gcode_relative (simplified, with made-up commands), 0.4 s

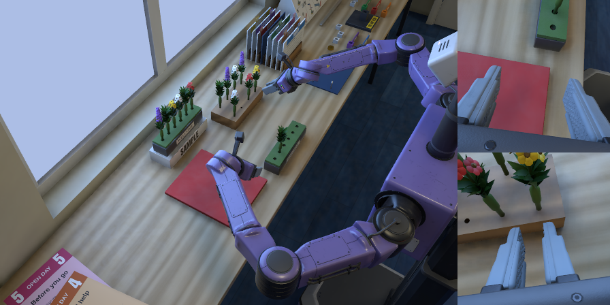R 682 -244 96, 71 5 -71, 7 -100 0, 22. L 517 158 147, 5 -69 -72, -100 -7 0, 68. Base. Camera 75 909 1225, 37 -54 -76, -82 -57 1

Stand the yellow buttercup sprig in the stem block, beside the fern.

T1 G91 G1 X6.0 Y-4.3 Z0.6 A0.1 B0.4 C0.1 S22.4
